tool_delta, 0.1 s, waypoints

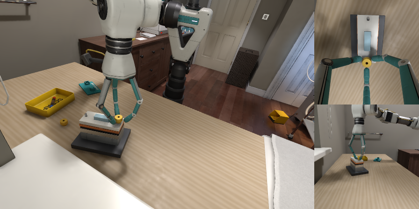R -73 319 382, 0 100 0, 59 0 80, 30, tips 0 -21 200, 18 11 200, -19 11 199. Base. Camera 1214, 8 55 83, 99 -14 0

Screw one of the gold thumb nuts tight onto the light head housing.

R500500499500500430499t500500500i500500500m500500500 B500500500
